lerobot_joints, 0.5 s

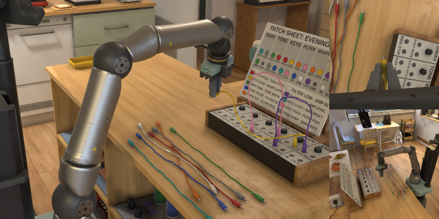R joints -13 16 -7 74 14 83 77, 560 111 174, 10 22 -97, 94 29 17, 11. Torso joints 270. Base. Camera -234 -982 677, 45 80 -39, 87 -49 0
{"j1.pos": -12.6, "j2.pos": 16.1, "j3.pos": -7.4, "j4.pos": 74.3, "j5.pos": 14.2, "j6.pos": 82.5, "j7.pos": 76.8, "grip.pos": 10, "t1.pos": 269.9, "forward.pos": 0.0, "left.pos": 0.0, "turn_left.pos": 0.0}

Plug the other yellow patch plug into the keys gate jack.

{"j1.pos": -21.1, "j2.pos": 18.0, "j3.pos": -9.8, "j4.pos": 68.9, "j5.pos": -16.2, "j6.pos": 77.2, "j7.pos": 68.3, "grip.pos": 0, "t1.pos": 269.8, "forward.pos": 0.0, "left.pos": 0.0, "turn_left.pos": 0.0}
